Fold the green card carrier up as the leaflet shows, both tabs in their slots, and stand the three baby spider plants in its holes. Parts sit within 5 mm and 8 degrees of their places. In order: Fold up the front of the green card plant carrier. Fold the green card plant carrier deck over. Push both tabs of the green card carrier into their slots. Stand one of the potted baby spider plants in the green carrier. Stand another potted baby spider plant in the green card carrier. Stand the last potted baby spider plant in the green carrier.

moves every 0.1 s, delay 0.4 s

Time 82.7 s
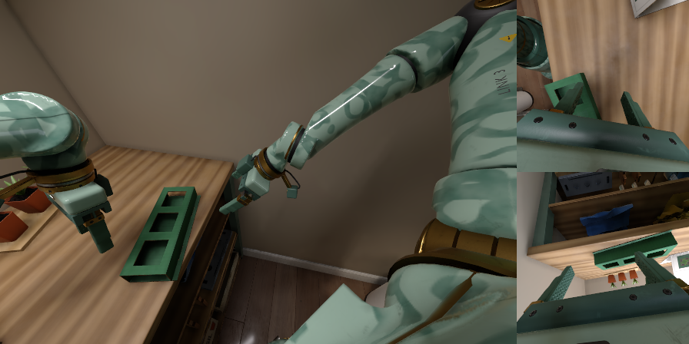C542 R480585324431572509488500401110e576503325 L419581290490596474413505550069e396510240

B509488461
B505493477
hold
hold
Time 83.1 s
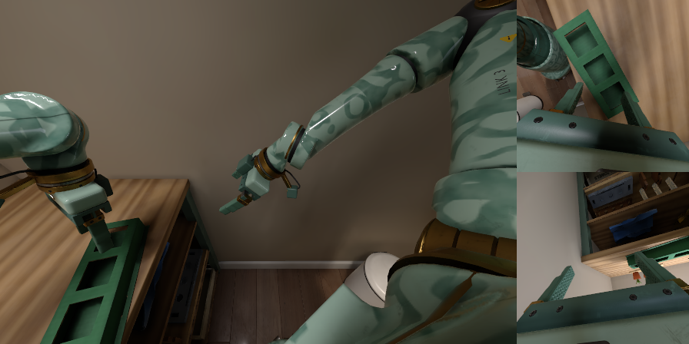C542 R480585324431572508488500401110e576503324 L419581290490596474413505550069e396510240

hold
hold
hold
hold
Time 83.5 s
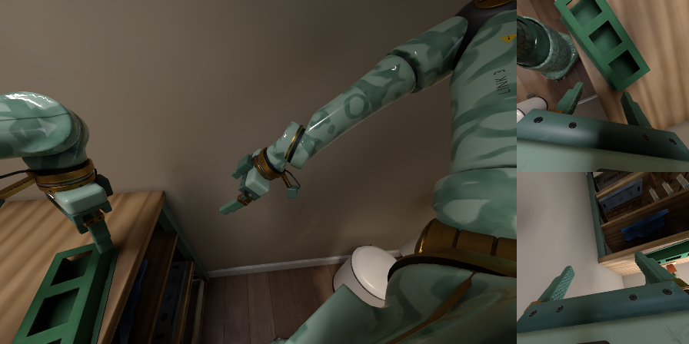C542 R480585324431572508488500401110e576503324 L419581290490596473413504550069e396510240

hold
L480499487498505503500
L460499475495510507500
R498499499 L449497469494513508500
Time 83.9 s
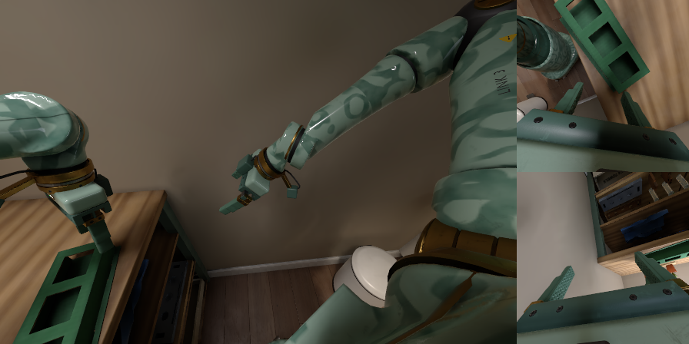C542 R480585324431572508488500401110e576503325 L419581290490596474413504550069e396510240

L449496469494513508500
L450495470494512509500
R500499500 L450494470494512509500
L449493470494512508500
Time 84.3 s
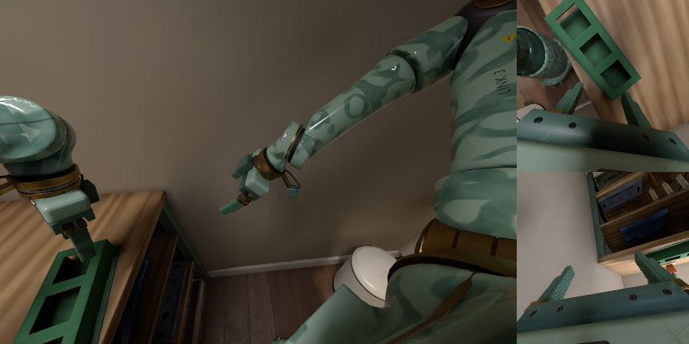C542 R480585324431572508488500401110e576503325 L411581285484595472417502555069e393510236

R499499499 L449492469494511508500
R499499499500499500500 L450491470494511508500
R499500500 L451490470494511508500
R499499500 L451490469494511508500
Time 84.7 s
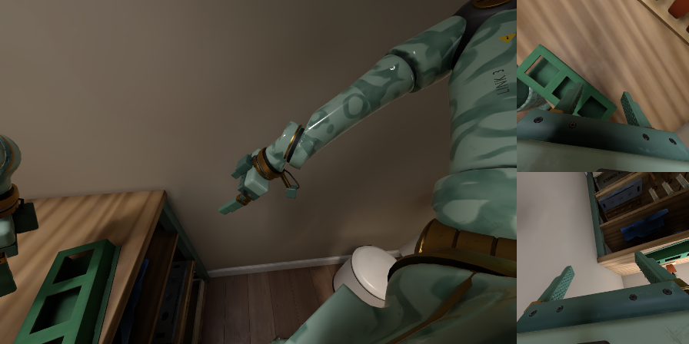C542 R479585324431572508488500401110e576503325 L390579272468589469428499569069e385510224

L451489468494511508500
R499499499 L452489468494510508500
L453489468495510508500
R499499500 L454492468495509507500
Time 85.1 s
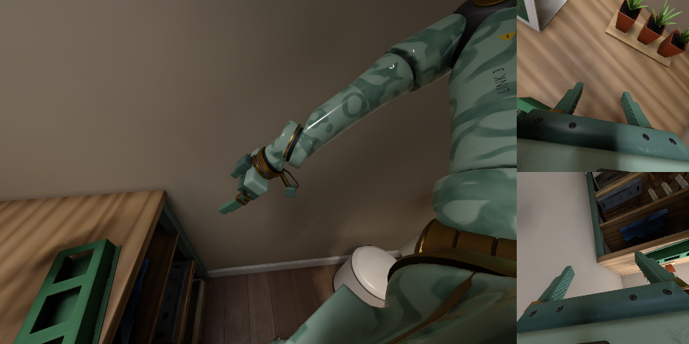C542 R479585324431572508489500401110e575503325 L370576260454583468441498580069e379512209

L457496469495508506500
L472498480497505504500
L490499492
hold
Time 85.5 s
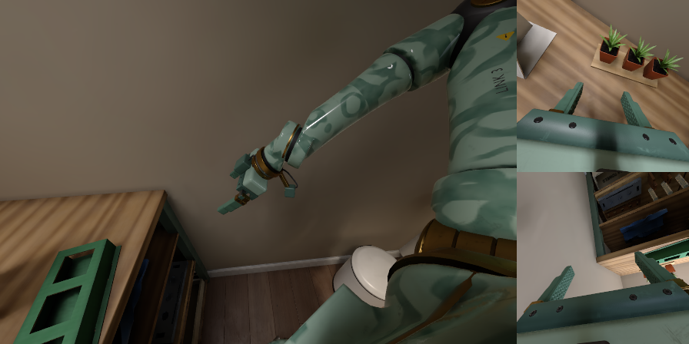C542 R478585324431572508489500401110e575503325 L350572247441575470453499589069e375518193

hold
hold
hold
L488513497
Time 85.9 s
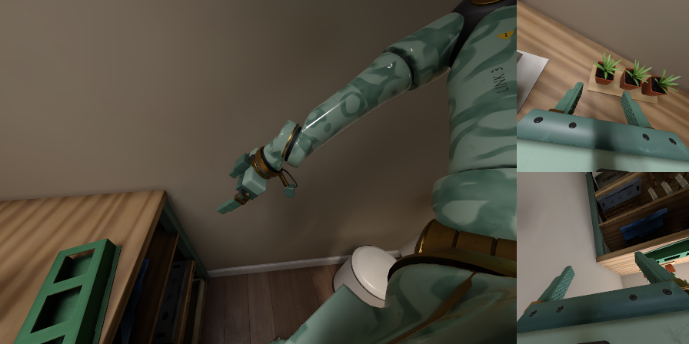C542 R478584324431572508489500401110e575502325 L338571239436571472460500592069e375525183

L477527494
L470535490
L471533489
L475527490
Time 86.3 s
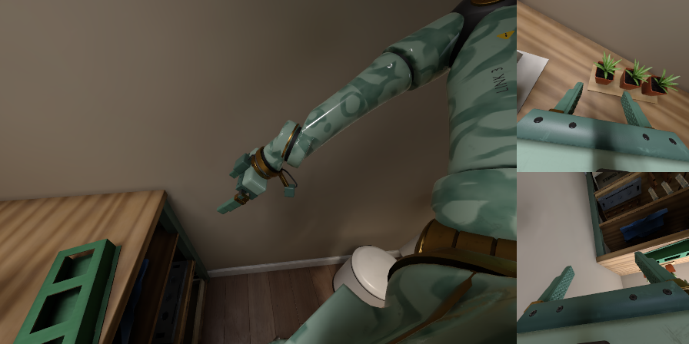C542 R478584324431572508489500401110e574502325 L338571239435571472461500592069e375525183

L480521492
L486515494
L491510495
L496504497
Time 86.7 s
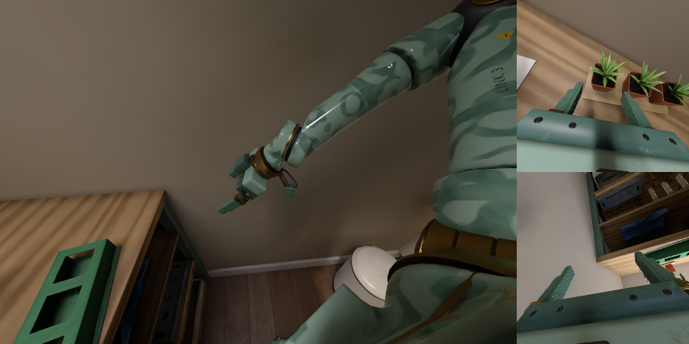C542 R478584324431572508489500401110e575502325 L329582236436571471460501592069e374531181

L499501499
hold
L500500500500500500483
hold
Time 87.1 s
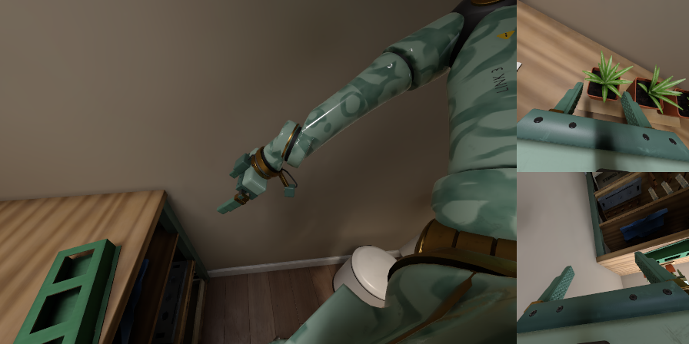C542 R478584324431572508489500401110e575502325 L321591233435571472460500592069e374534181

hold
hold
hold
hold
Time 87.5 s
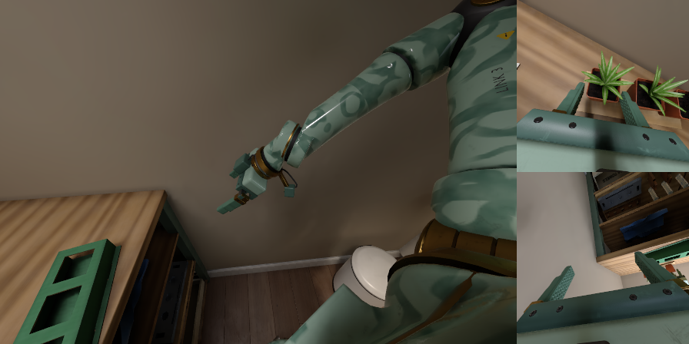C542 R478584324431572508489500401110e574502325 L320591233435571472460500592055e374534181

L502489500
L507478502
L521470507
L536469512
L547473514500501500500
Re500500500 L553480513e501482510
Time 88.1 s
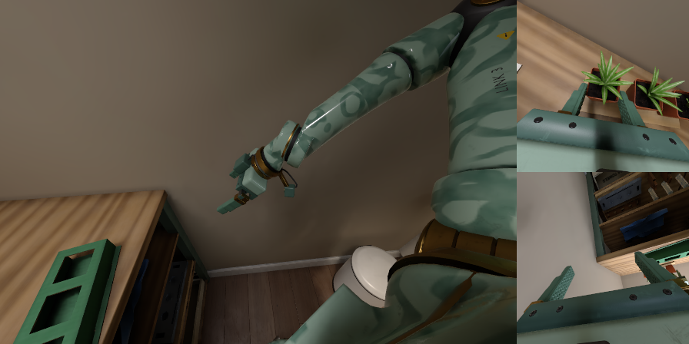C542 R478584324431572508489500401110e575502325 L321589233435571472460500592055e374534180

L555485511500501500500e502479513
L557487510e503475517
L558488508500501500500
L558490506499501500500
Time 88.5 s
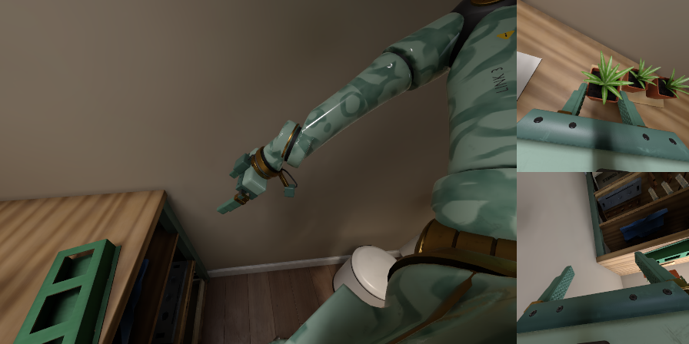C542 R478584324431572508489500401110e574502325 L336577238435571473461500592055e374530181

L558491505
L559493504500501499500
L559496504
L559499504
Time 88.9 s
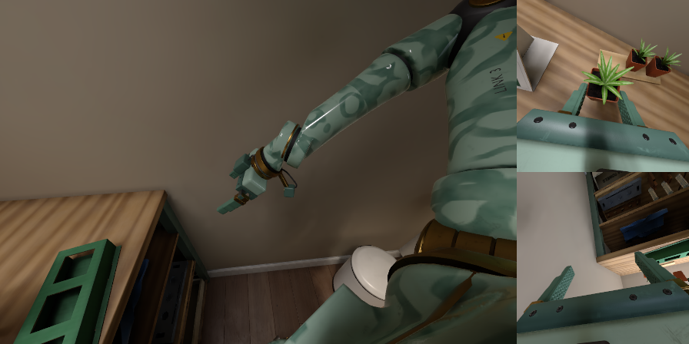C542 R478585324431572508488500401110e574503325 L357573242434571474463499593055e375520187

L559502504499500499500
L559505504499501499500e529478550
L558509506e532485553
L556513506e534491554
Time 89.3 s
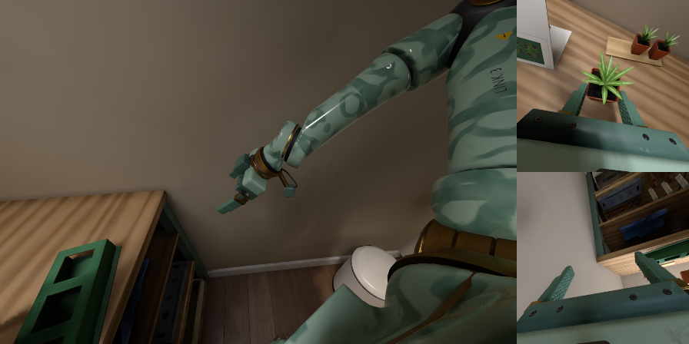C542 R478585324431572508488500401110e574503325 L381570244434571476465499594055e381506200

L546515505500500499500e530498546
L534515504e522504535
L518511502
hold
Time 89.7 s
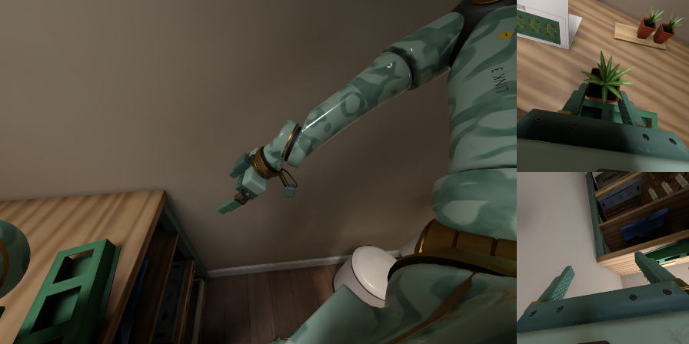C542 R478584324431572508488500401110e574502325 L404571246433570476466500594055e393495221

hold
hold
L500514501
L499529502500500501500
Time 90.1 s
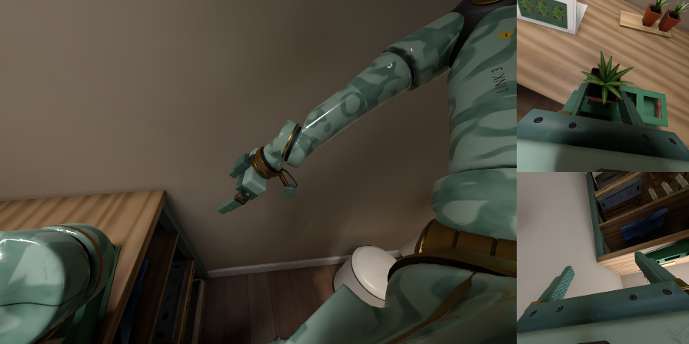C542 R478584324431572508488500401110e574502325 L419577248433570476466500594055e403495236

L500533502
L500528501
L501520499
L501514499e497515507
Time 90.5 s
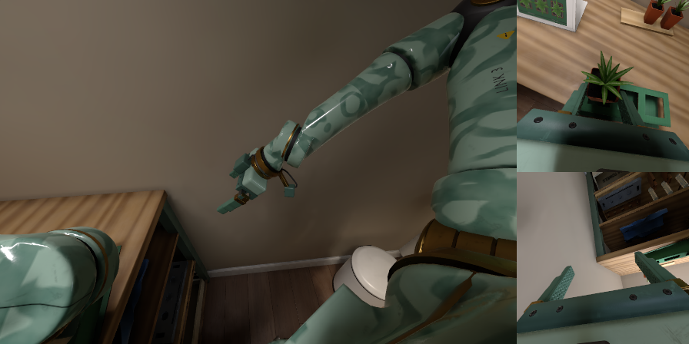C542 R478584324431572508489500401110e574502325 L419579248434571476466500594055e402497237

L500507500
L500503500501500500510
L500503499501500499508
hold
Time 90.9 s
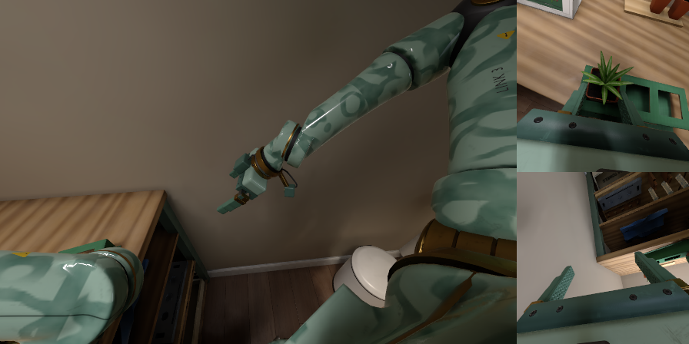C542 R478584324431572508488500401110e574502325 L419592248433570476466500594055e403506245

R500499499
hold
L500499500
hold
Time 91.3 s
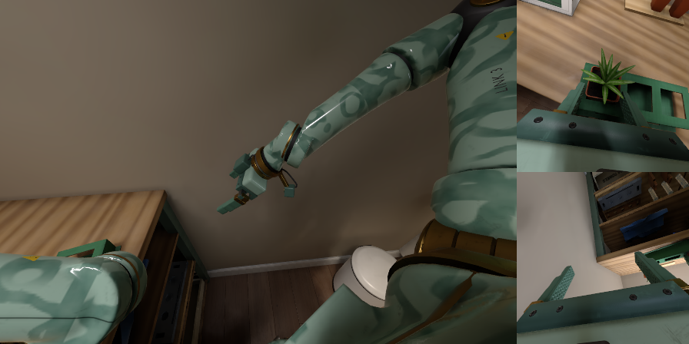C542 R478585324431572508488500401110e574503325 L419593248433570476466499594063e402509246

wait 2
L513486504
L523472508
L510464510
L486464508
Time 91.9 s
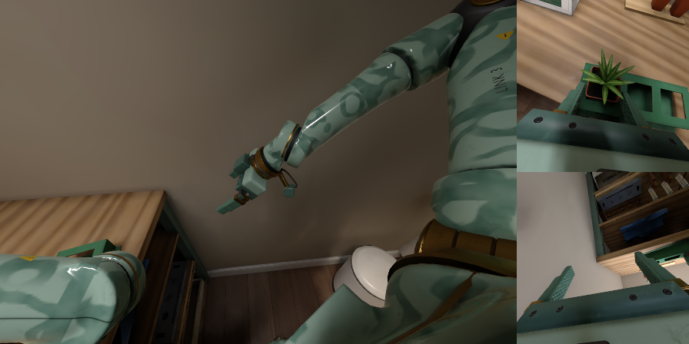C542 R478584324431572508489500401110e574503325 L418593248433570476466499594063e402509245

L463471506e473488462
L452480505500499500506e465499459
L448487506e467507462
L447491507e469512464
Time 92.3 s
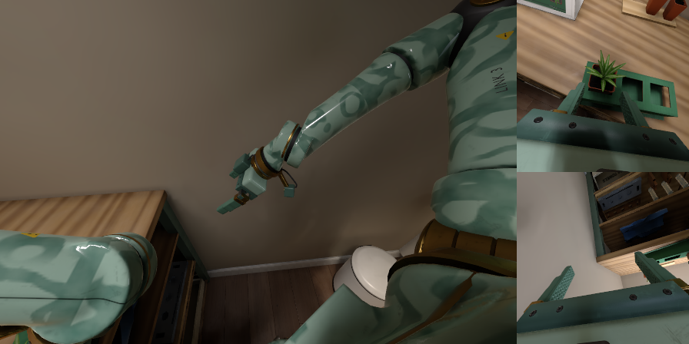C542 R478584324431572508489500401110e574503325 L423584251433570476466499594063e407500244

L447494506e472517467
L446498506500499501500e474521470
L445500507
L446502508
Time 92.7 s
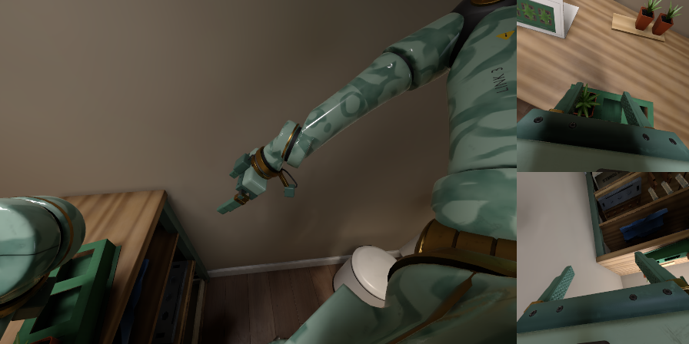C542 R478584324431572508489500401110e574502325 L406575254434571475465500594069e395498228

L446504507500500501500
L446504507
L446505506500499501500
L446505504
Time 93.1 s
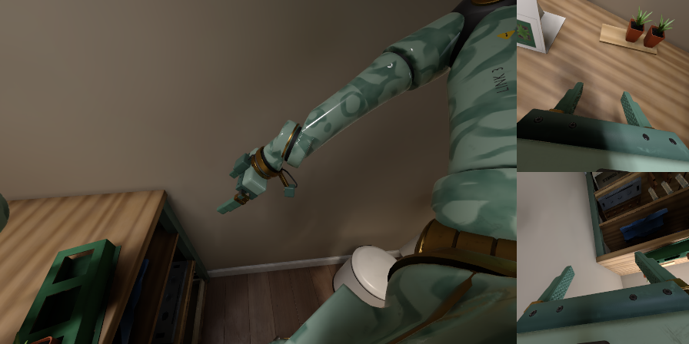C542 R478584324431572508489500401110e574502325 L384573257435571475464500593069e384506215

L446504502
L446502500500500501500
L446500497500499501500
L447500495
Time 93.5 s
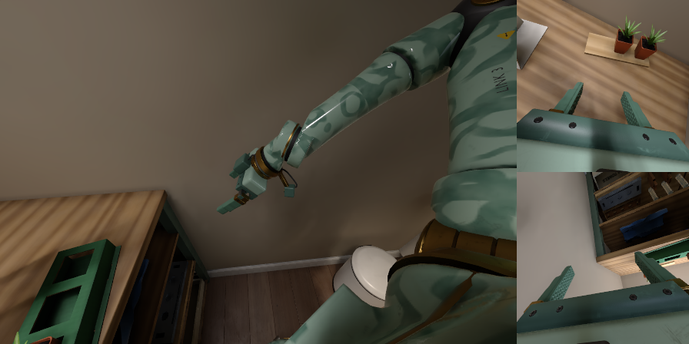C542 R478584324431572508489500401110e574502325 L362575260435571474463500593069e377517208

L455502492
L466504492
L482504495
L494502498
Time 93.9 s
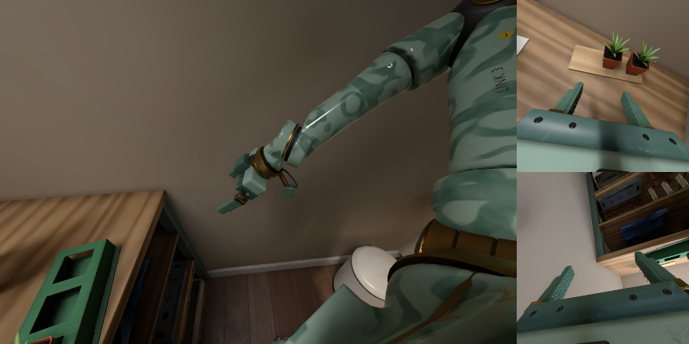C542 R478584324431572508489500401110e574502325 L343576261435571473462501592069e375526204

hold
L500500499
L498502498
L486513495
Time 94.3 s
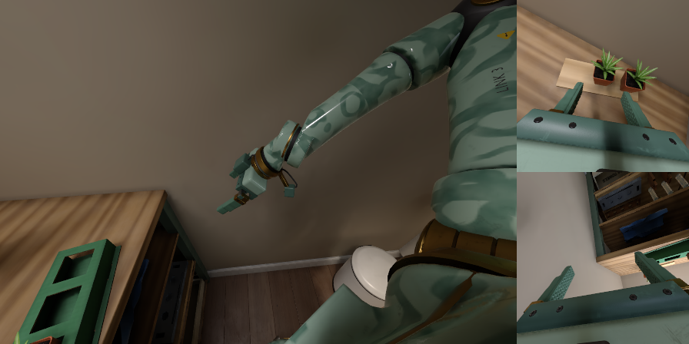C542 R478584324431572508489500401110e574502325 L326577258435571473461500592069e374530202

L474525490500499500500
L471528488
L476524490
L484517493
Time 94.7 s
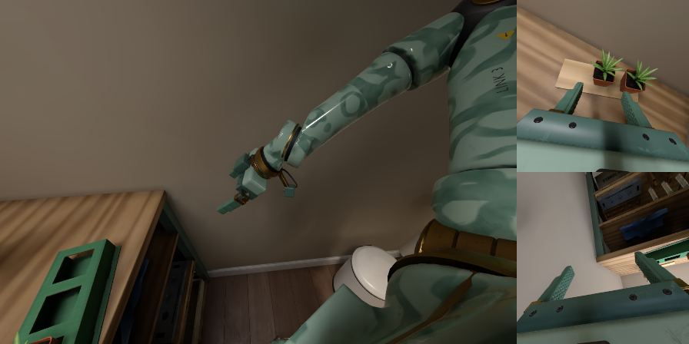C542 R478584324431572508489500401110e574502325 L325577258435571473462500592069e373530202

L490511495
L495505497
hold
hold
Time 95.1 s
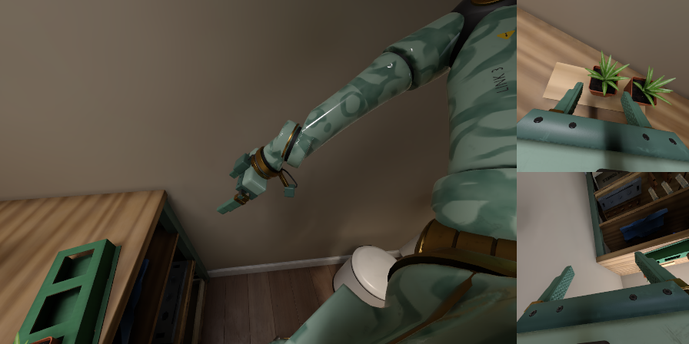C542 R478584324431572508489500401110e575502325 L316587254436571472461500592069e373536202

L501499500500500501483
hold
hold
L500500499
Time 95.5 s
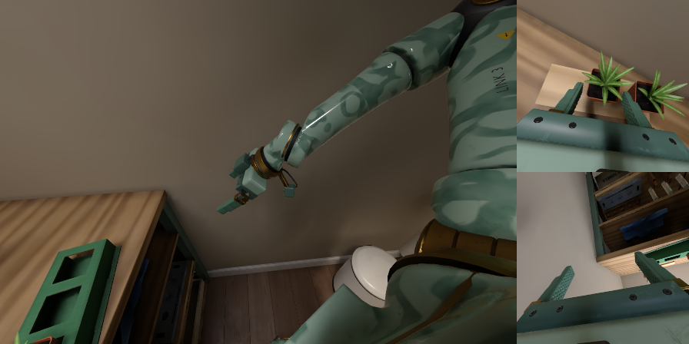C542 R478584324431572508489500401110e574502325 L312591253435571472461500592069e373538202

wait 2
L502490500
L506481502
L519473507
L533471510500501500500
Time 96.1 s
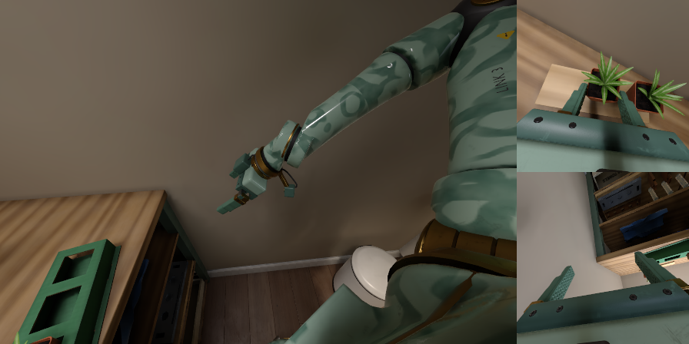C542 R478584324431572508489500401110e574502325 L312591253435570472461500592055e373538202

L544475512
L548482511500501500500
L551487509e503482506
L552488507499501499500
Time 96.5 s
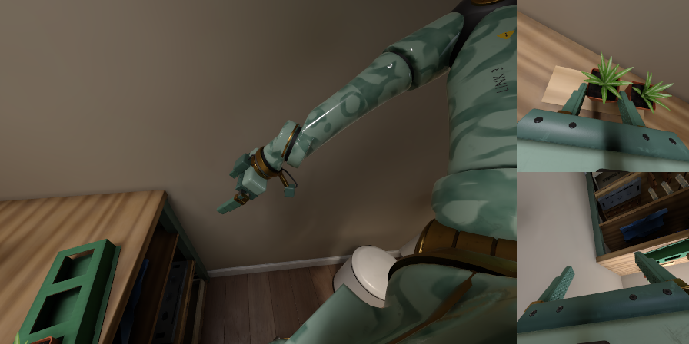C542 R478584324431572508489500401110e575502325 L314586253435571472461500592055e373535201

L553489506
L553491505
L552491505500501500500
L553492504
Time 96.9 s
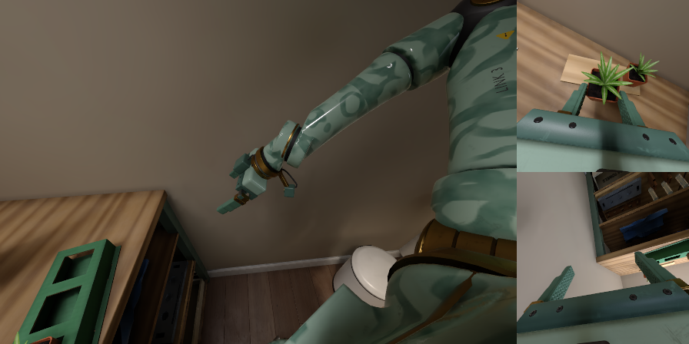C542 R478584324431572508489500401110e574502325 L332577258434570474463499593055e374529201

L554494503
L554496503500500499500
L554498503500501499500
L554500503
